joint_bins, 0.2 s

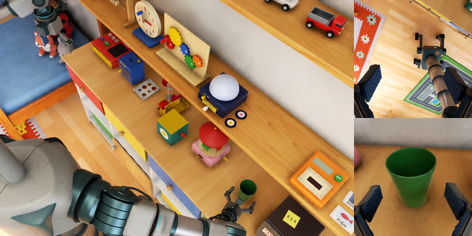R joints 33 63 -104 72 -60 -57 -15, 420 -562 64, 92 -25 -30, -26 -97 -1, 96. L joints 108 49 -83 94 104 -109 49, 479 265 562, 0 0 -100, 0 -100 0, 96. Torso joints 502. Base. Camera -153 -457 1365, 53 20 -82, 39 -92 2

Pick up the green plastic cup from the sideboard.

129 115 130 105 125 137 137 255 128 128 128 128 128 128 128 255 128 128 128 128
